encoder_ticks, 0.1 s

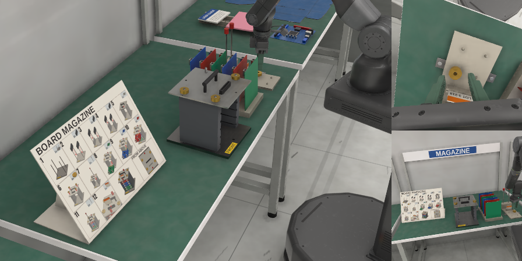R joints -9 52 96 0 32 -30, 524 10 865, 0 0 -100, -63 78 0, 42. Torso joints 537. Base. Camera -606 1737 1906, 54 -63 -55, -76 -65 0
1943,2640,3137,2053,2415,1708,42,537,0,0,2048

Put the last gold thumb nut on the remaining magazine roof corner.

1945,2651,3127,2044,2414,1710,42,537,0,0,2048
